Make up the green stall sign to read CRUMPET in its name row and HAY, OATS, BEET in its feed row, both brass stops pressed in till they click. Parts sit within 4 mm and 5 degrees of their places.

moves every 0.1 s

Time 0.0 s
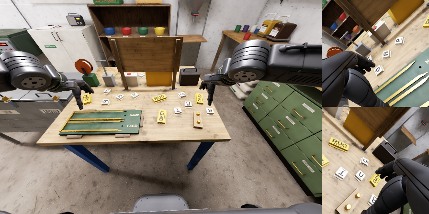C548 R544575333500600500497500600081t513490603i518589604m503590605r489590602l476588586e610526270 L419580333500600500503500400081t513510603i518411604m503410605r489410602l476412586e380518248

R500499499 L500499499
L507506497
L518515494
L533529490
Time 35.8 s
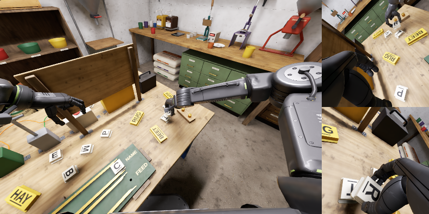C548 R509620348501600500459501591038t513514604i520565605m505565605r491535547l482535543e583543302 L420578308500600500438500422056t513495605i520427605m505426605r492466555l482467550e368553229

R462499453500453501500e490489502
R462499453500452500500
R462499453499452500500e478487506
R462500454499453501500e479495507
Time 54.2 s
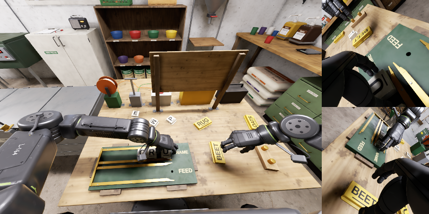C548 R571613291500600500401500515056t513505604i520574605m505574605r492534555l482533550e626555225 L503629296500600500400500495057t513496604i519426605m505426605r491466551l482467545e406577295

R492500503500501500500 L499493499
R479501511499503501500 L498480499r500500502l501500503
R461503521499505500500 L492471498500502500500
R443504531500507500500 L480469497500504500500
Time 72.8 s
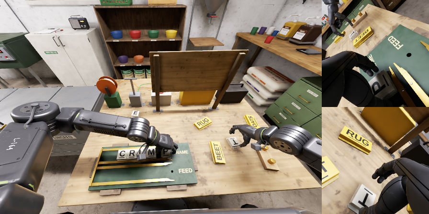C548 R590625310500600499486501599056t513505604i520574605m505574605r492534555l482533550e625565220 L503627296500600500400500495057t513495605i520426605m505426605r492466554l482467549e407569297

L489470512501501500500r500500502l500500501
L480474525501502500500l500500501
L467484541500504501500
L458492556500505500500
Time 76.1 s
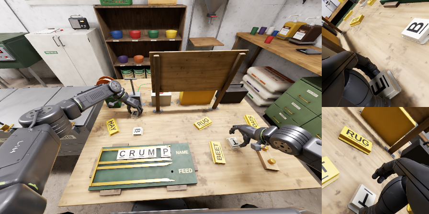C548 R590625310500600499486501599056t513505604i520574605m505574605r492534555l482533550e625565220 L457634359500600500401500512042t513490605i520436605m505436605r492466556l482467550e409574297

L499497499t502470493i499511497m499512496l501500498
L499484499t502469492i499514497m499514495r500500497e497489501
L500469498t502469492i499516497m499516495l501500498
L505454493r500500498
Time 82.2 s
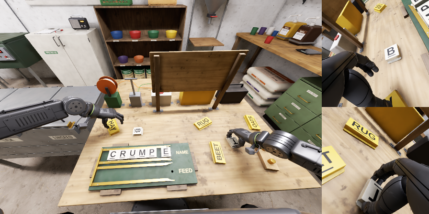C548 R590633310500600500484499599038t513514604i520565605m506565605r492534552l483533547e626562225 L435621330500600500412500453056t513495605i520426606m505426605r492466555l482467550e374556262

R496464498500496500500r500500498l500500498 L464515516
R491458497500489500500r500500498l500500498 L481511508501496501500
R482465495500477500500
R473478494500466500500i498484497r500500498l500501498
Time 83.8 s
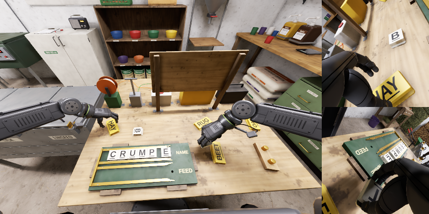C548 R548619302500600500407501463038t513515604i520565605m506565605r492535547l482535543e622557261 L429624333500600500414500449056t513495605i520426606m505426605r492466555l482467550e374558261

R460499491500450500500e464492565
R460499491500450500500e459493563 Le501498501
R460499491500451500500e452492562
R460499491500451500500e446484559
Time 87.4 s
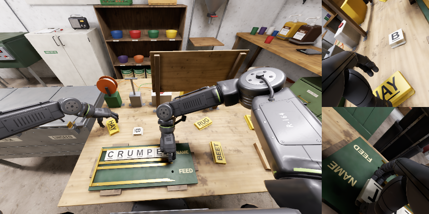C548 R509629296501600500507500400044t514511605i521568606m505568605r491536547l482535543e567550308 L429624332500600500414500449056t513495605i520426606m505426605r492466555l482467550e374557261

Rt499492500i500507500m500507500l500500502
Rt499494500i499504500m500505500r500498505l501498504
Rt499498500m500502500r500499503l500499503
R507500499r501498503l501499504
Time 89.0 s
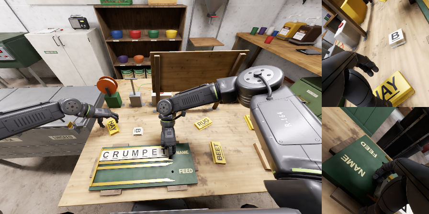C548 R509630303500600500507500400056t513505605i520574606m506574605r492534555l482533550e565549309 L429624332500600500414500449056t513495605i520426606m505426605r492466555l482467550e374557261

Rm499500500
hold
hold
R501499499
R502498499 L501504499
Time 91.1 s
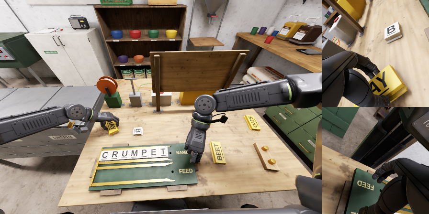C548 R532613290500600500469500405056t513505605i520574606m506574605r492534555l482533550e598537290 L430630332500600500415500447038t513487605i520437605m506436605r492466553l482467548e375560262

L515456487500505500500r500500498l501500498
L530459477500509500500r500500498
L547468465500515500500m500517495r500500498l500500498e501489501
L559477455500519500500e504491508
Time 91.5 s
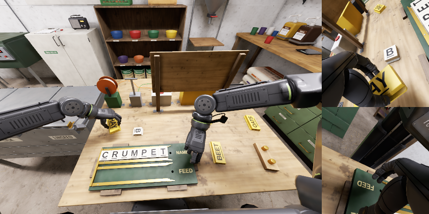C548 R532613290500600500469500405056t513505605i520574606m506574605r492534555l482533550e598537290 L440618325500600501410500457038t513487605i519437605m505437605r492466551l482467545e373557260

L565483450499521500500r500500498l500500498e507491516
L561487452499519500500e508492519
L550490460499516499500
L535493472500512499500r500499498l500499499
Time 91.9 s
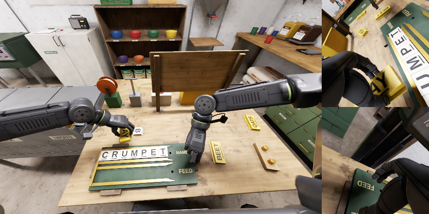C548 R532613290500600500469500405056t513505605i520574606m506574605r492534555l482533550e598537290 L458614310500600500403500476038t513487605i519437605m506437606r492466549l482467544e375554264

L520496484
hold
hold
hold
hold
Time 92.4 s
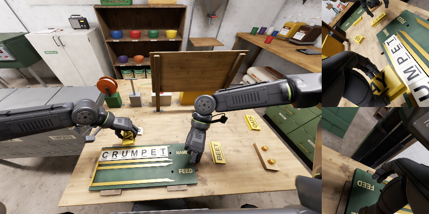C548 R532613290500600500469500405056t513505605i520574606m506574605r492534555l482533550e598537290 L461613308500600500402500480038t513488605i519437605m506437606r492465548l482466543e377553267

Li499516496r499499499l500499500 B500499501
B496495508
B490486520
B483474535
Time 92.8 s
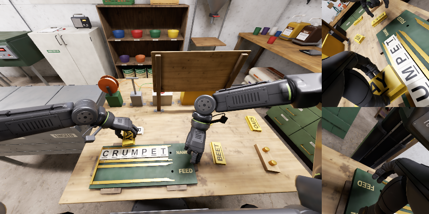C548 R532613289500600500469500405056t513505605i520574606m506574605r492534555l482533550e599537289 L462614307501600500402501480038t513488605i520437605m506437606r491465547l482465543e378553266

B477463548
B472455560
B468449568
B466445574
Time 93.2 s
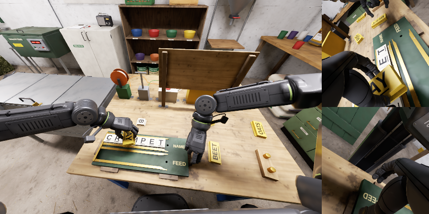C548 R532613289500600500469500405056t513505605i520574606m506574605r492534555l482533550e599537290 L462613308500600500402501480038t513488605i520437605m506437606r491465547l482465543e377553267

B465443576
B466443576
B468446572
B471452565
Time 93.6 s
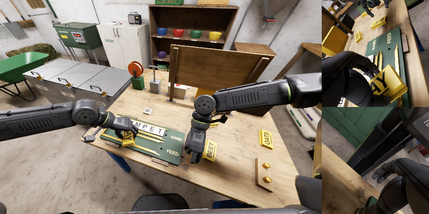C547 R532613290500600500469500405056t513505605i520574606m506574605r492534555l482533550e598537291 L461613308501600500402501480038t513488605i520437605m506437606r491465547l482465543e377554268

B475459555
B480469542
B486479528
B493490514
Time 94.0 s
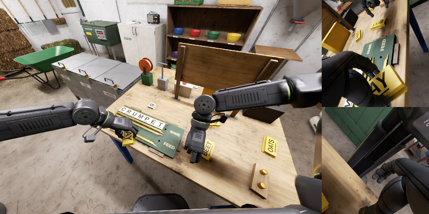C547 R531613290499600500469500405056t513505605i520574606m506574605r492534555l482533550e597537291 L461613308500600500402500480038t513488605i520437605m506437606r491465547l482465543e376554268

hold
hold
hold
hold
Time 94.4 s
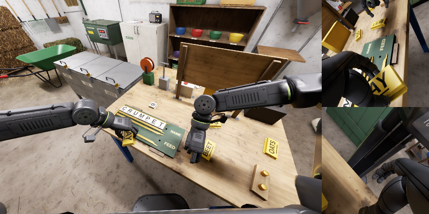C548 R532613290500600500469500405056t513505605i520574606m506574605r492534555l482533550e599537290 L461613308501600500402501480038t513488605i520437605m506437606r491465547l482465543e377553266

hold
hold
hold
hold
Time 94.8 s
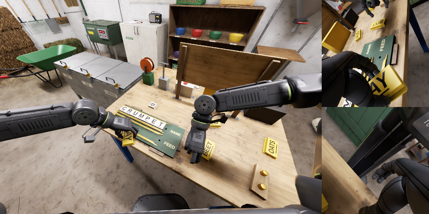C548 R532613290500600500469500405056t513505605i520574606m506574605r492534555l482533550e598537290 L461613308500600500402500480038t513488605i520437605m506437606r491465547l482465543e377553267

R511500509500507500500 L515502498500493500500
R524501519500514500500 L531504496500485501500
R541502534500524500500 L553507494500475501500
R553504544500531500500 L570508492500468501500
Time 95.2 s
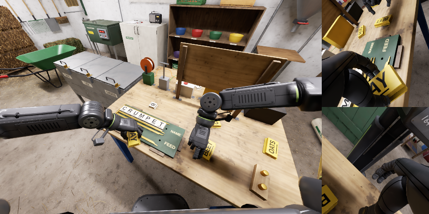C548 R538614295500600500457500409056t513505605i520574606m506574605r492534555l482533550e604539286 L469615307499600500406499467038t513488605i520437605m506437606r491465547l482465543e381553273

R561504551500536500500 L580509492500462500500
R564504552500539499500 L585509492501460498500
R567504549500540499500 L585510493502459497500e596530568
R569504544500541499500e523522468 L582513492502461497500e609516558
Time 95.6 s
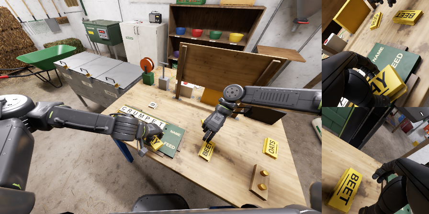C548 R557615311500600499424499434056t513505605i520574606m506574605r492534555l482533550e614544274 L494618305498600498427497431038t513488605i520437605m506437606r491465547l482465543e403561296

R573504535501541499500 L567517492502468498500e601501542
R577504525501542499500 L549520493502477499500e581492526
R579504512501542499500 L528516495e551494512
R580504501500542499500e519521450 Le524496504
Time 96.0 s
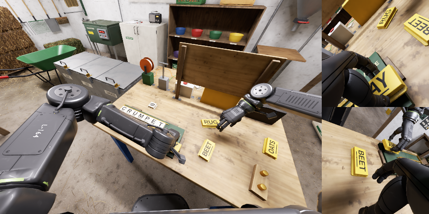C548 R581617321499600500403499475056t513505605i520574606m506574605r492534555l482533550e620551262 L512625303500600499451499413038t513488605i520437605m506437606r491465547l482465543e430561306

R580504489500541499500 L502502499501498499500
R580504479500539499500 Lt503469491m499517494r500499500
R580504471500538499500
R579504467500537499500
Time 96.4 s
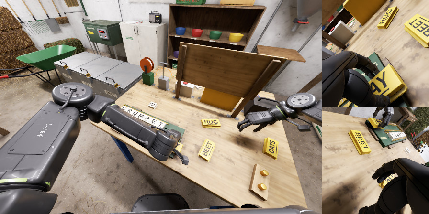C548 R607618316499600500402499519056t513505605i520574606m506574605r492534555l482533550e626558243 L513625303500600500452500412038t513488605i520437605m506437606r491464547l482465543e433560307

R578506467500537499500
R574508469500535499500 L499500499
R561513478500529499500
R546516488500522499500
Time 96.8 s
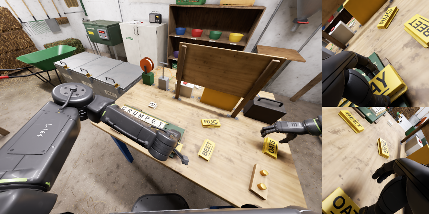C547 R631621307499600500417499555056t513505605i520574606m506574605r492534555l482533550e626563229 L513625303500600500452500412038t514488605i520437605m506437606r491464547l482465543e432560307

R527514496500514499500
hold
hold
hold
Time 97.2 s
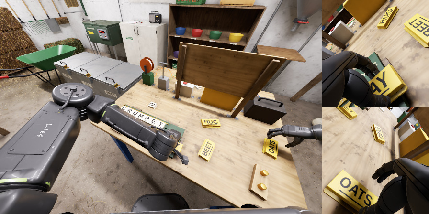C548 R638625306500600500424500565056t513505605i520574606m506574605r492534555l482533550e626563229 L513625303500600500452500412038t514488605i520437605m506437606r491464547l482465543e432560307

hold
hold
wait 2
R497498499 L498499499
R496498499 L497499499
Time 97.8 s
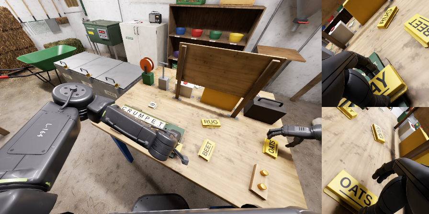C548 R638625306500600500424500565056t513505605i520574606m506574605r492534555l482533550e626563229 L513625303500600500452500412038t514488605i520437605m506437606r491464547l482465543e432560307

hold
hold
hold
L499506501500500501500
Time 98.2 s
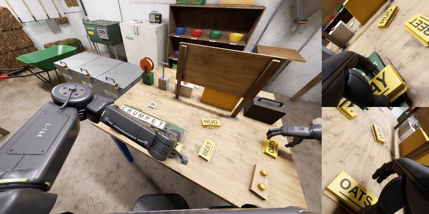C548 R637625306500600500424500565056t513505605i520574606m506574605r492534555l482533550e626563229 L513625303500600500452500412038t514488605i520437605m506437606r491464547l482465543e432560307

L497512504
L489514508e493499499
L480511512e484494497
L470506516e472490494
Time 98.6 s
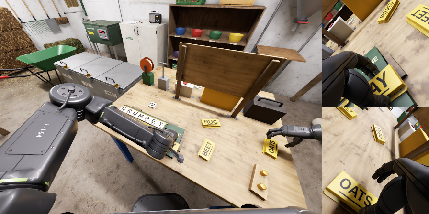C548 R637625306500600500424500565056t513505605i520574606m506574605r492534555l482533550e626563229 L509629306500600500452500412038t514488605i520437605m506437605r491464547l482465543e430561307

L463502518e462490491
L461501519e459490489
L463501518t501476495i499512498m499512496
L474501513499500500500t500492499i500504499m500504499
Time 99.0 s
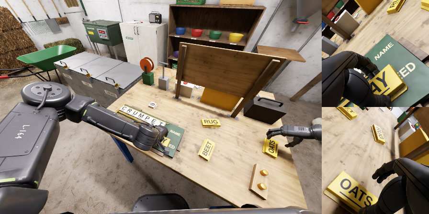C547 R637624306500600500424500565056t513505605i520574606m506574605r492534555l482533550e626563229 L499629312500600500452500412038t515488605i520437605m505437605r491464547l482465543e418557304

L484501507t500501500i500499500m500499500
L493501503i500499500m500499500
Lt500501500i500498500m500498500
Lt500501500i500498500m500498500
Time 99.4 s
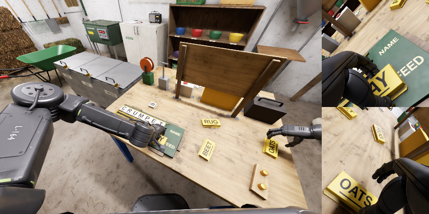C548 R637624306500600500424500565056t513505605i520574606m506574605r492534555l482533550e626563229 L495629314500600499452499412043t515491605i520435605m505435605r491464547l482465543e414556302

Lt499504500i500495500m500494500r500501501l500500501
Lt499507500i500492500m500491500r500500503l500501503
Lt498505500i500492500m500491500r500500504l500501502
Lt499501500m500492500r500501502l501501504
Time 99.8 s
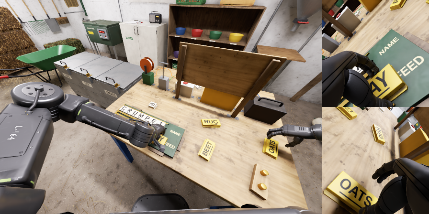C548 R637624306500600500424500565056t513505605i520574606m506574605r492534555l482533550e626563229 L495629314500600499452499412057t513496605i520427605m505426605r491464551l481466545e414556302

R499503499 L499493499m500497500r500502504l500500503
R500511499 L498479499501500500500m500501500r500501504
R500517499 L491469502501497499500r500501504l500500501
R500519499 L480467507501492500500r500500502l501500501e481478490
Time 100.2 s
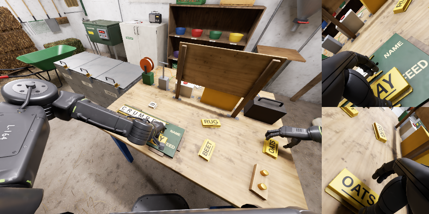C548 R638628306500600500424500565056t513505605i520574606m506574605r492534555l482533550e626563230 L494623314500600500453500411057t513495605i520426605m505426605r491466555l481466548e413553301

R499517498t500505500i500496500m500495500 L463472514501485500500e472479484
R499515498 L446478521500478500500e463482477
R499511499i500496500m500495500 L434483525500473500500l500501501
R499507499500499499500t500504500i500496500m500495500 L429486527500470500500
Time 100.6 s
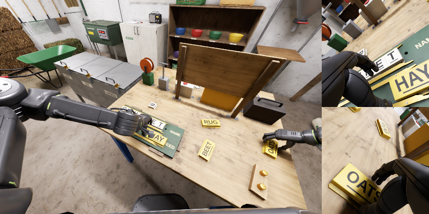C548 R638634306500600500424500565047t513509605i520569606m506568605r492534555l482533550e626562232 L478617321500600500476500403057t513495605i520426605m505426605r491466555l482467549e401548295

Rt500504500i500496500m500495500 L434488525500472500500
Rt500504500i500495500m500495500 L446490521500477500500
Rt500499500i500495500m500499500 L463493514500484500500e482496483
Ri500498500 L479497507
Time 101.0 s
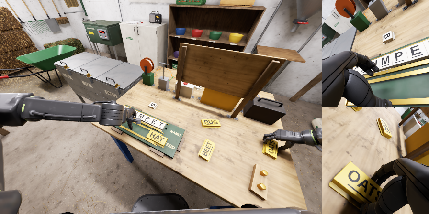C548 R638634306500600500423501564042t513510605i520564606m506565606r492534555l482533550e626562233 L461614328501600500500500400057t513495605i520426605m505426605r491466555l482467550e391547286

Rt500512498i500496499m499494498r500500499l500500499
Rt502525495i499491498m499489497r500500498l500500498
R499491499t503532491i499487497m499486495r500500497l501500498
R498476499t503530492i499486497m500485495l501500498 L499499499
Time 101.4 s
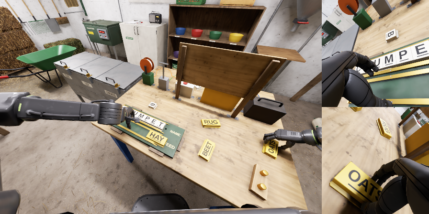C548 R638634306500600500423500564039t513513604i519564605m505564605r492534553l482533548e626562232 L460614328500600500502500400057t513495605i520426605m505426605r491466555l482467550e390547285

R492463499501499500500t502530492i499484497m500484495r500500498l501500498
R482456500500496500500r500500498
R464461501500492500500r500500498l500500498
R443471503500487500500
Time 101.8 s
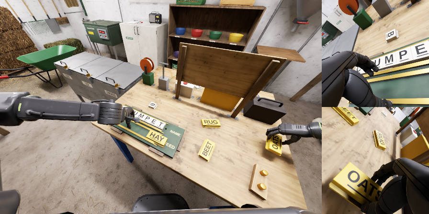C547 R631621307501600500420500560038t513513604i520563605m505563605r492533551l482533546e626562228 L460613328500600500502500400057t513495605i520426605m505426605r491466555l482467550e390547285

R427482504500483500500t503531491r500500498l500500498
R417488504500481501500
R413490504500480501500
R411491504500479501500r500501499l500501499
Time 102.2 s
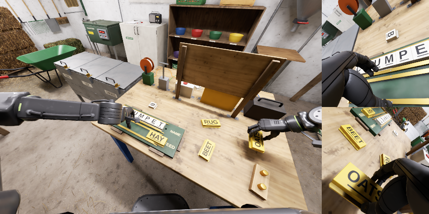C548 R606617309501600500410501543038t513513604i520563605m505564605r492533549l482533544e626561227 L460613328500600500502500400057t513495605i520426605m505426605r491466555l482467550e390547285

R412491504500479501500
R413492504500479501500
R422493503500482501500
R435494502500485501500r500501499l500501499
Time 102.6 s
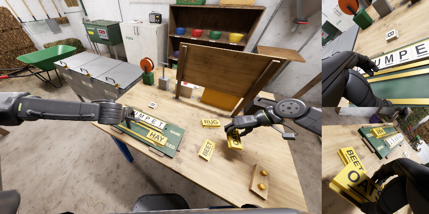C548 R579614310501600500402501522038t513513604i520563605m505564605r492534548l482534544e626559237 L460613328500600500502500400057t513495605i520426605m505426605r491466555l482467550e390546285

R455496501500490501500
R474497500500494501500
hold
R496499499500499501500r499501499
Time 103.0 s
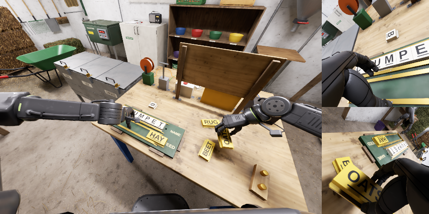C548 R571613311501600500401501515038t513513604i520563605m505564605r492535547l482535543e626558244 L460613328500600500502500400057t513495605i520426605m505426605r491466555l482467550e390546285

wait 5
R500500499
hold
hold
R500499499
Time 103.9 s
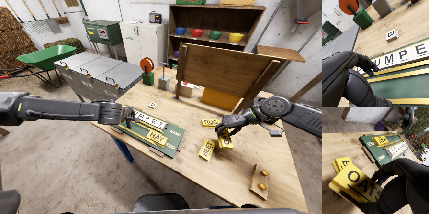C548 R571614311500600500401500515038t513513604i520563605m505564605r491536547l482535543e626558244 L460613328500600500502500400057t513495605i520426605m505426605r491466555l482467550e390546285

hold
hold
B500501498
B500505492
B500510482
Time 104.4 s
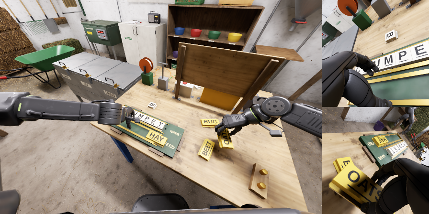C548 R570614311500600500401500515038t513513604i520563605m505564605r491536547l482535543e626558245 L460613328500600500502500400057t513495605i520426605m505426605r491466555l482467550e390546284

B500515472
B501520463
B501524454
B501529445
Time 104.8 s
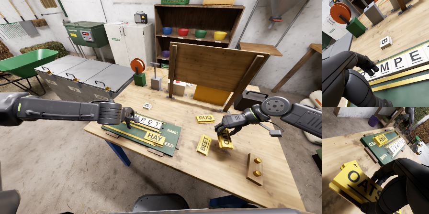C548 R571614311500600500401500515038t513513604i520563605m505564605r491536547l482535543e626558247 L460613328500600500502500400057t513495605i520426605m505426605r491466555l482467550e390547283

B502532438
B502536432
B503539427
B503542422
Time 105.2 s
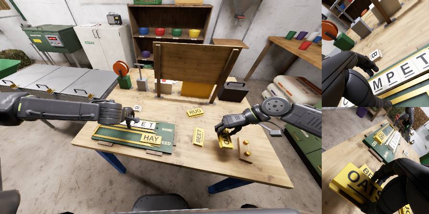C547 R570614311500600500401500515038t513513604i520563605m505564605r491536547l482535543e627558248 L460613328500600500502500400057t513495605i520426605m505426605r491466555l482467550e390547282

B503543419
B503544416
B503545415
B504545415
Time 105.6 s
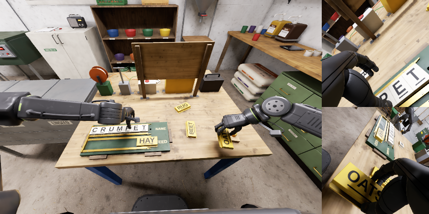C548 R571614311500600500401500515038t513513604i520563605m505564605r491536547l482535543e627558249 L460613328500600500502500400057t513495605i520426605m505426605r491466555l482467550e390547282

R499499499 B504544417
B503543419
B503541422
B503538427
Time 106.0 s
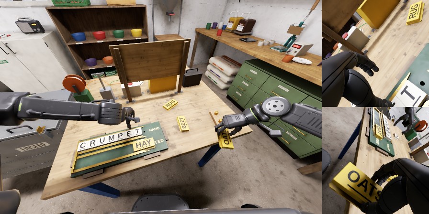C547 R571614311500600500401500515038t513513604i520563605m505564605r491536547l482535543e627558248 L460613329500600500502500400057t513495605i520426605m505426605r491466555l482467550e391547282

B502535433
B501532439
B501529446
B501524455
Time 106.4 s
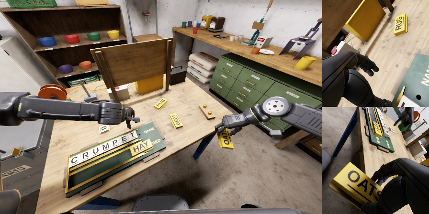C548 R571614311500600500401500515038t513513604i520563605m505564605r491536547l482535543e626558244 L460613328500600500502500400057t513495605i520426605m505426605r491466555l482467550e390547285

B501519464
B501514473
B500509482
Ri498485496m500485496
